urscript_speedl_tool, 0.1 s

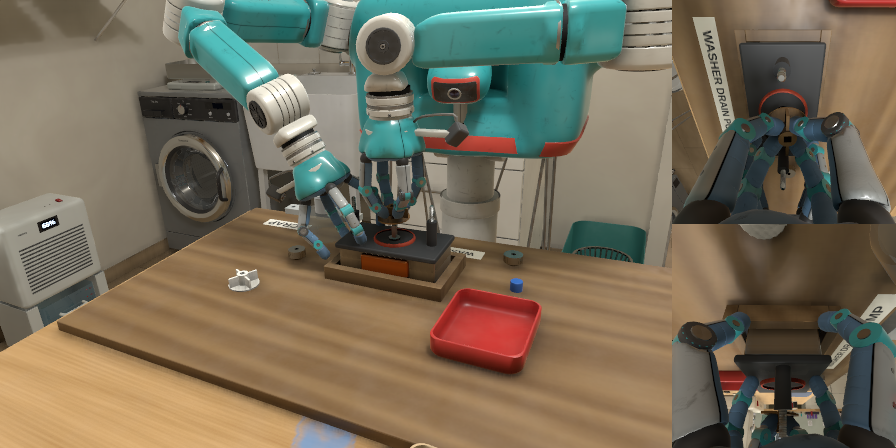R 2 319 726, 43 87 -23, 88 -35 33, 80, tips 0 -47 123, 48 0 123, 0 46 123, -46 0 123. L 61 269 691, 1 100 0, 28 0 -96, 9, tips 0 13 120, 9 0 122, 0 -9 121, -13 0 123. Base. Camera 383, -3 38 92, 100 7 0

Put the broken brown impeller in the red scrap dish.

speedl(in_tool([-0.017, 0.001, -0.128, 0.08, 0.07, -0.01]), a=5) # right
rq_move(132) # right
set_thumb([0.000, 0.000, 0.000]) # right
set_index([0.000, 0.000, 0.000]) # right
set_middle([0.000, 0.000, 0.000]) # right
set_ring([0.000, 0.000, 0.000]) # right
speedl(in_tool([0.012, 0.053, -0.088, 0.00, 0.00, 0.00]), a=5) # left
rq_move(255) # left
set_thumb([0.000, 0.010, 0.010]) # left
set_index([0.027, 0.000, 0.038]) # left
set_middle([0.000, -0.027, 0.038]) # left
set_ring([-0.018, 0.000, 0.035]) # left
set_base([0.000, 0.000, 0.00])
